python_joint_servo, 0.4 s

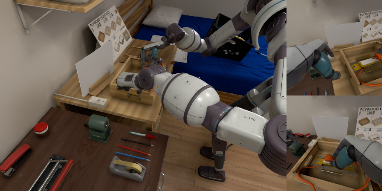R joints 51 22 -44 122 20 -77 72, 626 100 130, 3 56 -83, 100 -4 1, 2, tips 25 41 154, 24 71 156, 9 56 78. L joints 36 79 -25 119 65 -38 48, 635 355 153, 9 -42 -90, -100 -3 -8, 47, tips 22 -14 153, 22 -107 155, 9 -55 93. Torso joints 477. Base. Camera 379 1039 764, 20 -72 -66, -95 -30 4
right.servo_j([0.886, 0.382, -0.771, 2.133, 0.355, -1.339, 1.252])
right.gripper.move(0.002)
right.move_thumb(0.025, 0.041, 0.154)
right.move_index(0.024, 0.071, 0.156)
right.move_middle(0.009, 0.056, 0.078)
left.servo_j([0.621, 1.375, -0.432, 2.081, 1.130, -0.660, 0.839])
left.gripper.move(0.047)
left.move_thumb(0.022, -0.014, 0.153)
left.move_index(0.022, -0.107, 0.155)
left.move_middle(0.009, -0.055, 0.093)
torso.move(0.477)
base.move(0.000, 0.000, 0.000)

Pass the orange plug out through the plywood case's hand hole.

right.servo_j([0.911, 0.299, -0.838, 2.048, 0.301, -1.326, 1.249])
right.gripper.move(0.000)
right.move_thumb(0.028, 0.062, 0.147)
right.move_index(0.028, 0.050, 0.148)
left.servo_j([0.613, 1.357, -0.438, 2.078, 1.102, -0.655, 0.847])
left.gripper.move(0.027)
left.move_thumb(0.022, -0.027, 0.153)
left.move_index(0.022, -0.090, 0.155)
